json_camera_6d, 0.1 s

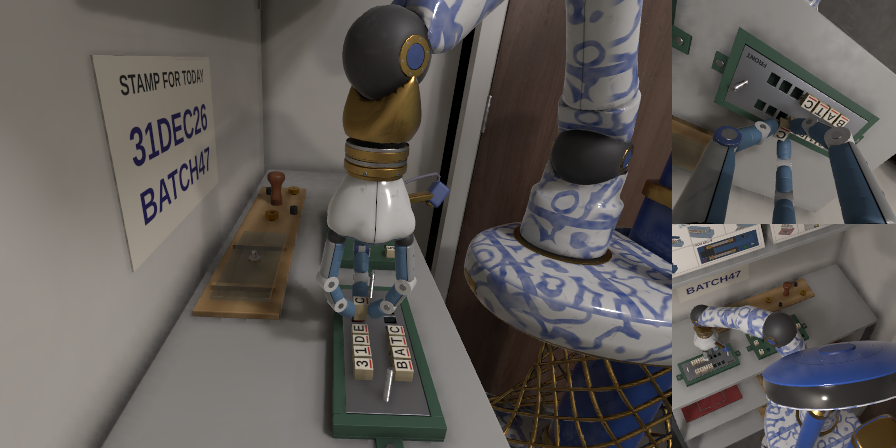R 29 86 417, -6 91 41, 1 41 -91, 17, tips 0 -16 147, 14 8 147, -14 8 147. Base. Camera 307, 5 -91 -40
{"arm": {"position": [0.029, 0.086, 0.417], "rotation": [0.998, 0.046, 0.033, 0.011, 0.412, -0.911], "gripper": 0.017, "thumb": [0.000, -0.016, 0.147], "index": [0.014, 0.008, 0.147], "middle": [-0.014, 0.008, 0.147]}, "base": [0.000, 0.000, 0.000]}

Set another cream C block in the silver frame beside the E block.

{"arm": {"position": [0.028, 0.093, 0.421], "rotation": [0.998, 0.051, 0.035, 0.011, 0.405, -0.914], "gripper": 0.002, "thumb": [0.000, -0.013, 0.145], "index": [0.010, 0.005, 0.145], "middle": [-0.009, 0.005, 0.145]}, "base": [0.000, 0.000, 0.000]}
